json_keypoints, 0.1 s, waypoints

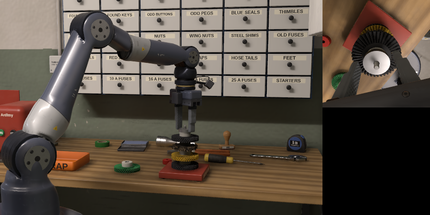R 516 -239 159, -1 0 -100, -48 -88 0, 54. Camera -778 -781 406, 89 43 -13, 44 -90 0
{"arm": {"points": [516.9, -238.9, 278.7, 533.8, -206.1, 158.6, 498.6, -271.2, 158.7]}}

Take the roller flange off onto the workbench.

{"arm": {"points": [516.8, -238.9, 279.0, 521.6, -228.7, 159.0, 510.9, -248.6, 159.0]}}
